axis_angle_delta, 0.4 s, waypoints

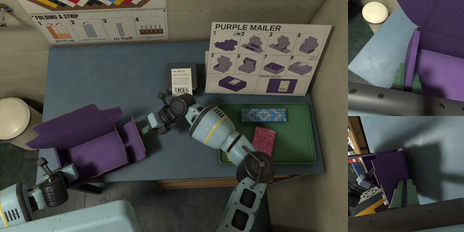R 540 -208 882, -6 75 -66, 6 -65 -75, 7. L 529 107 841, 54 4 -84, 7 -100 0, 9. Base. Camera 243 -239 1945, 29 -9 -95, -33 -95 -1

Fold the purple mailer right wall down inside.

right position: -0.1 2.1 0.8; rotation: 0.98 0.07 0.18 2.2; gripper: 5.4
left position: 0.1 -0.1 -1.1; rotation: -0.17 -0.98 0.10 0.5; gripper: 0.7
base: 0.0 0.0 0.0
